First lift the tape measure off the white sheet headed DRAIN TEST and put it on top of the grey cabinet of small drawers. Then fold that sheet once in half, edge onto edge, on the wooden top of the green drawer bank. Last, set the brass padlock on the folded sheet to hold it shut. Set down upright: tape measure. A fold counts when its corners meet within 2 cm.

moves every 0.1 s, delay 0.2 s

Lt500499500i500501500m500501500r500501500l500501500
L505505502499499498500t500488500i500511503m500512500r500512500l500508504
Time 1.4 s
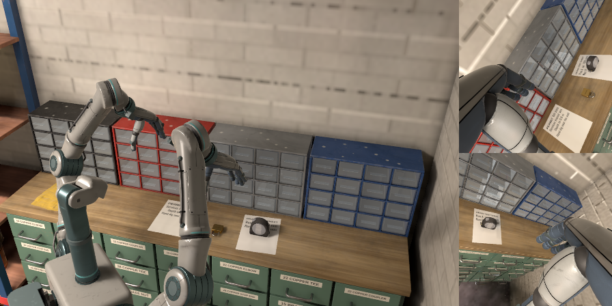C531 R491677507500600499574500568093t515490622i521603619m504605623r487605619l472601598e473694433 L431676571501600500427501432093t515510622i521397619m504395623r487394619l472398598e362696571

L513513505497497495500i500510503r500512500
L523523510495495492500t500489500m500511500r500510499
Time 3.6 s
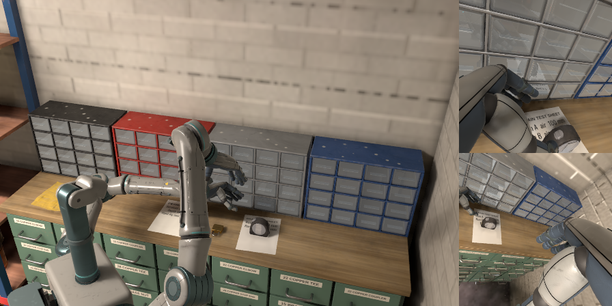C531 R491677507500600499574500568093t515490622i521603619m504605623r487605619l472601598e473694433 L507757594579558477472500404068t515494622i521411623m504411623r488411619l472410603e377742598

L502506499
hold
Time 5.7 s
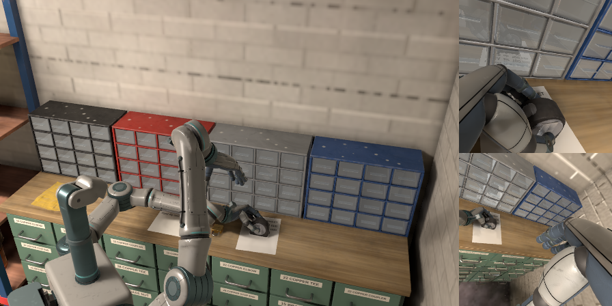C531 R491677507500600499574500568093t515490622i521603619m504605623r487605619l472601598e473694433 L526776589578558476471500404037t515479622i521428623m504426623r488426620l472425608e396747595

Lt500500498i500502499m500499499r500504500l500504500
Lt502484495i499504499m500497499
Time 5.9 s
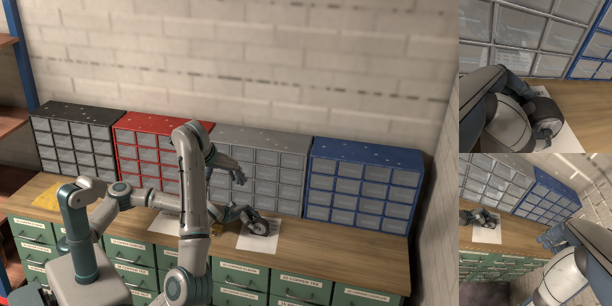C531 R491677507500600500574500568093t515490622i521603619m504605623r487605619l472601598e473694433 L526776589578558476471500404030t515478623i521433623m504433623r488433620l472432608e396747595

Lt503471491i499506498m500501497r500497500
Lt502477493i499513496m500505498r500502499
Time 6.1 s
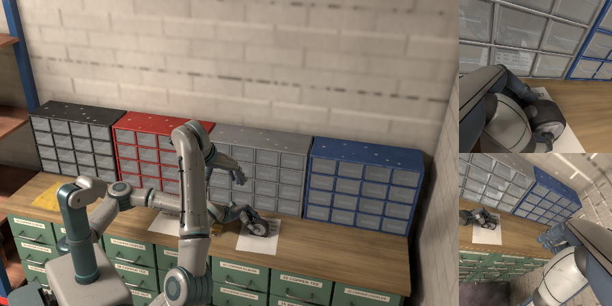C531 R491677507500600499574500568093t515490622i521603619m504605623r487605619l472601598e473694433 L526776589578558476471500404031t515481621i521436622m504434623r488436620l472435608e396747595

Lt502477493i500523494m500511498r501509497l500505500
L500500501
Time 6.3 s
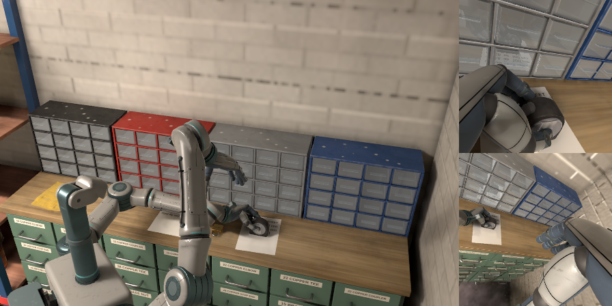C531 R491677507500600500574500568093t515490622i521603619m504605623r487605619l472601598e473694433 L526776589578558476471500404027t516475620i520433623m504433622r487433620l472433608e396747595

Lt501475492r501507498
Lt501472490i498519495m500506498r500504499
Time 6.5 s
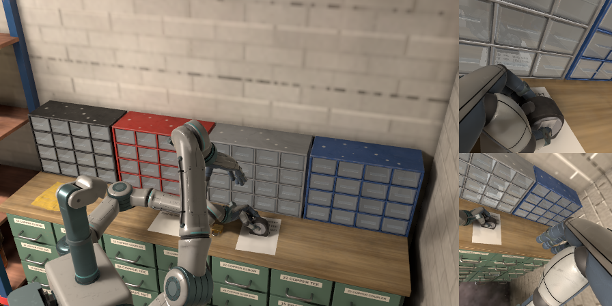C531 R491677507500600499574500568093t515490622i521603619m504605623r487605619l472601598e473694433 L526776589578558476471500404027t516477621i522435623m504435622r488436619l472436608e396747595

L500498500
L500488500
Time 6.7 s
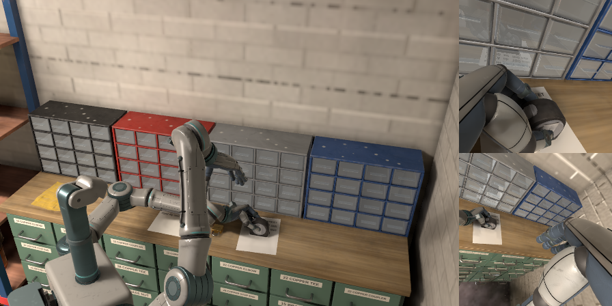C531 R491677507500600499574500568093t515490622i521603619m504605623r487605619l472601598e473694433 L526776589578558476471500404027t516478622i522437623m504437622r488437619l472438608e396747595

L499476500t502470489i500517495l501500500e498493500
L497462501e497490500
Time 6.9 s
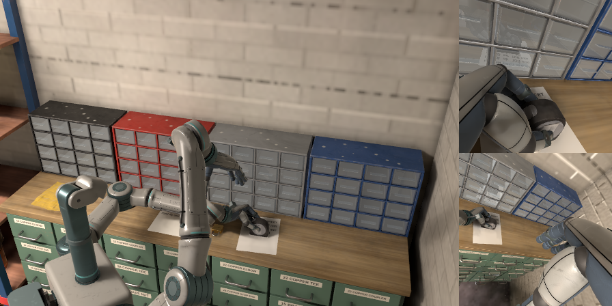C531 R491677507500600500574500568093t515490622i521603619m504605623r487605619l472601598e473694433 L526776589578558476471500404027t515479622i521438623m504437622r488437619l472438608e396747595

L495453502500499500500
L491449504
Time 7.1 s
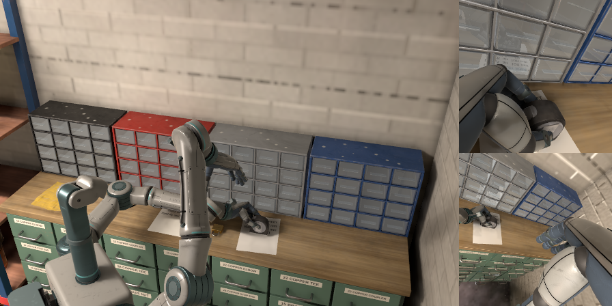C531 R491677507500600499574500568093t515490622i521603619m504605623r487605619l472601598e473694433 L526769589578558476471500404027t514479622i521438623m504437622r488437619l472437608e395745595

L487449506500499500500
L484451509500498500500
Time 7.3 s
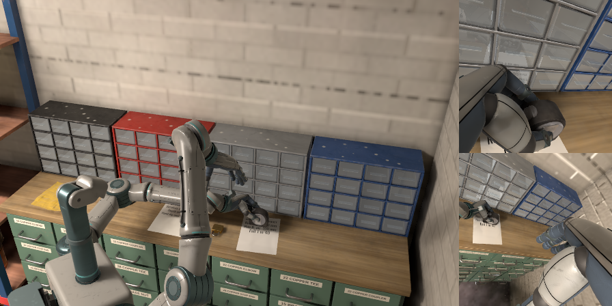C531 R491677507500600499574500568093t515490622i521603619m504605623r487605619l472601598e473694433 L524758590578558477472500404027t514479622i522438623m504437622r488437619l473437608e394740594

L482452510e488487500
L481453510500499500500
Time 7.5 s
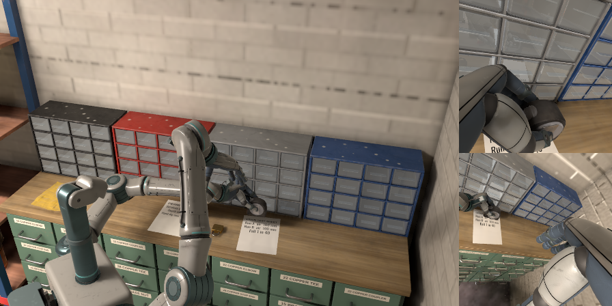C531 R491677507500600500574500568093t515490622i521603619m504605623r487605619l472601598e473694433 L521747592579558478473500404027t514479622i522438623m504437622r488437619l473437608e392736594

L481453510500498500500t504469488l499501500
L481452510
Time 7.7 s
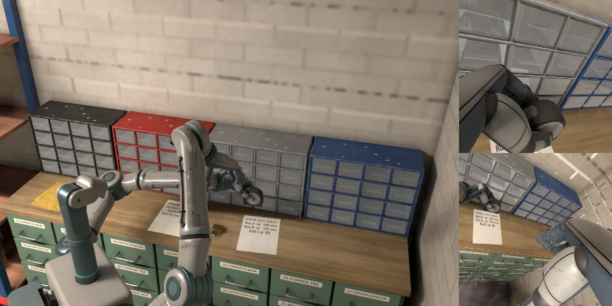C531 R491677507500600500574500568093t515490622i521603619m504605623r487605619l472601598e473694433 L517737594579558479474500403027t514479622i522438623m504437622r488437619l473437608e389733594

L481453510500498500500
L481453510500498500500e496488496
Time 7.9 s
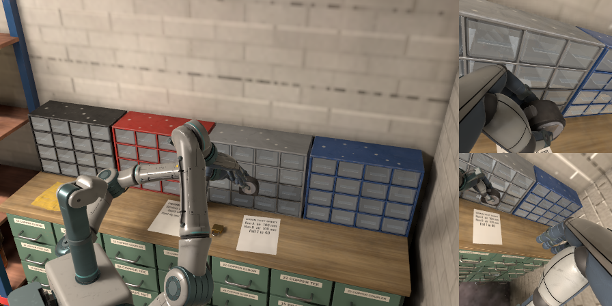C531 R491677507500600499574500568093t515490622i521603619m504605623r487605619l472601598e473694433 L513727596579558480476500403027t515479622i522438623m504437622r488437619l472437608e387729593

L481453510500498500500
L481453512500498500500
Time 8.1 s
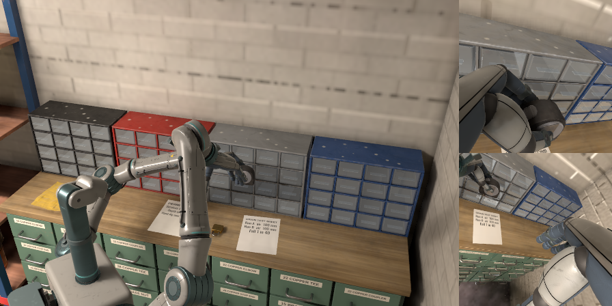C531 R491677507500600499574500568093t515490622i521603619m504605623r487605619l472601598e473694433 L509717599580558481477500403027t515479622i522438623m504437622r488437619l472437608e386726593

L481454515
L482461523500498500500e501490495
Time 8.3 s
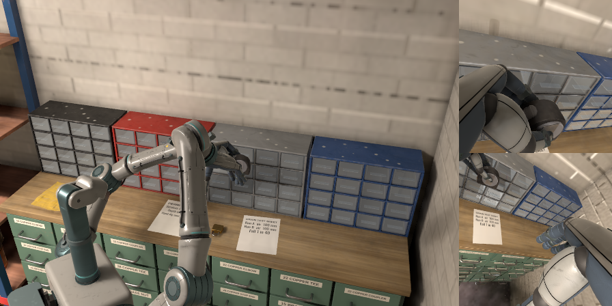C531 R491677507500600499574500568093t515490622i521603619m504605623r487605619l472601598e473694434 L505706601580558482478500402027t515479622i522438623m504437622r488437619l472437608e385723591

L484469533e504493496
L488483542500498500500e504498498
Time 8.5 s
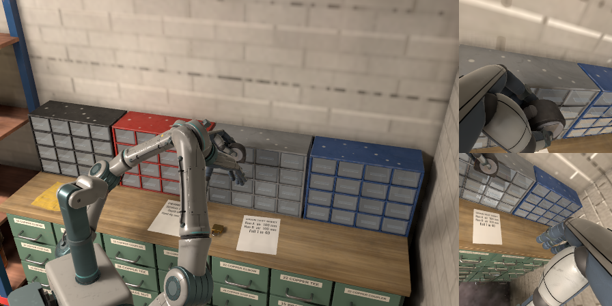C531 R491677507500600499574500568093t515490622i521603619m504605623r487605619l472601598e473694433 L501697605580558483479500402027t515479622i522438623m504437622r488437619l472437608e385720590

L491493549e504502499
L494502551500499499500e507504500
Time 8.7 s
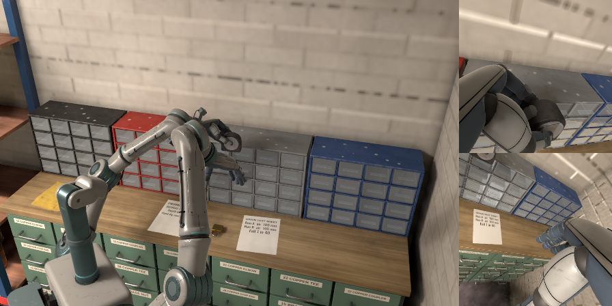C531 R491677507500600500574500568093t515490622i521603619m504605623r487605619l472601598e473694433 L498692611580558484480500402027t515479622i522438623m504437622r488437619l472437608e386720590

L495506550500498499500e509504500
L496511545e510505500
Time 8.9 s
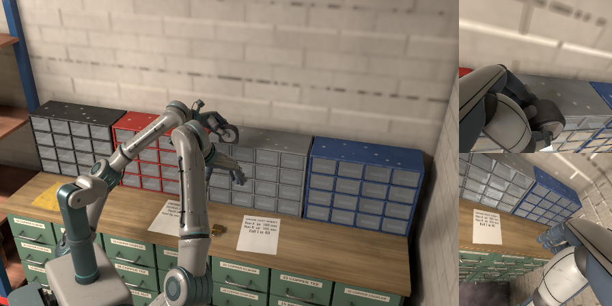C531 R491677507500600499574500568093t515490622i521603619m504605623r487605619l472601598e473694433 L496690624580558485481500402027t515479622i522438623m504437622r488437619l472437608e388720589

L497514538
L499517525
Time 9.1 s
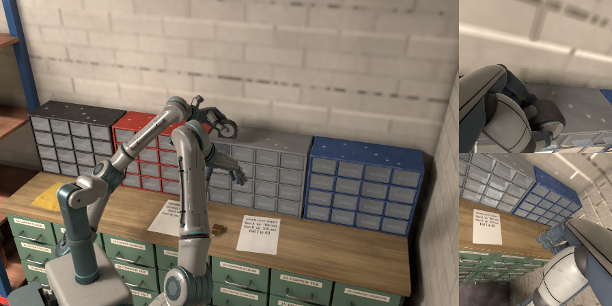C531 R491677507500600499574500568093t515490622i521603619m504605623r487605619l472601598e473694433 L495692635581557486483500402027t515479622i522438623m504437622r488437619l472437608e390721589

L500516511
L500510503
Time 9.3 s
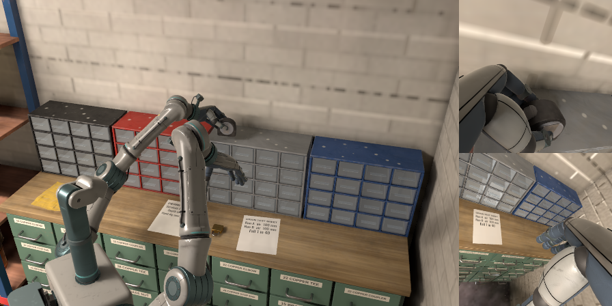C531 R491677507500600499574500568093t515490622i521603619m504605623r487605619l472601598e473694433 L495695643581557486483500402027t515479622i522438623m504437622r488437619l472437608e391723589

L499502499
hold
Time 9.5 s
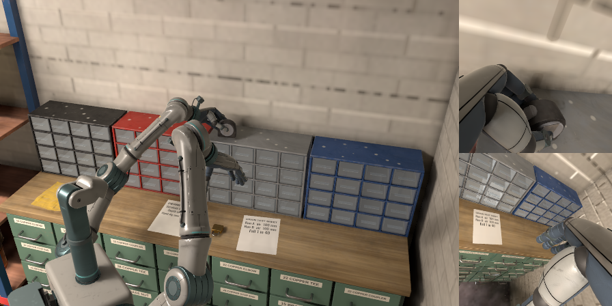C531 R491677507500600499574500568093t515490622i521603619m504605623r487605619l472601598e473694433 L495699645581557486483500401027t515479622i522438623m504437622r488437619l472437608e390724590

Li498517495m501505498r500502500l501500500
hold
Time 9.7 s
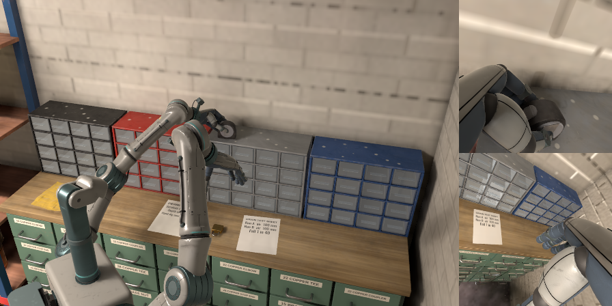C531 R491677507500600499574500568093t515490622i521603619m504605623r487605619l472601598e473694434 L495699645581557486483500401027t515479622i522438623m504437622r488437619l472437608e390724591

hold
L499500500r500504499
